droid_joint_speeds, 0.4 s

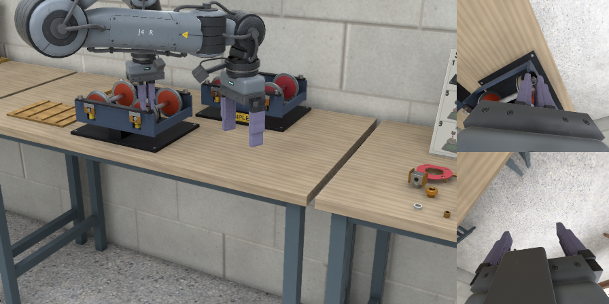R joints -50 1 -1 137 2 -87 -1, 160 -246 210, 0 0 -100, 0 -100 0, 94. L joints 22 60 -85 122 -47 -53 -151, 159 243 132, 0 0 -100, -99 14 0, 12. Torso joints 697. Base. Camera -439 -1191 638, 47 79 -39, 86 -52 0

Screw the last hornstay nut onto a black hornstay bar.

[0.00, 0.00, 0.00, 0.00, 0.00, 0.00, 0.01, 0.00, 0.01, 0.01, -0.01, 0.01, 0.01, 0.00, -0.11, 0.71, 0.000, 0.000, 0.000, 0.000]
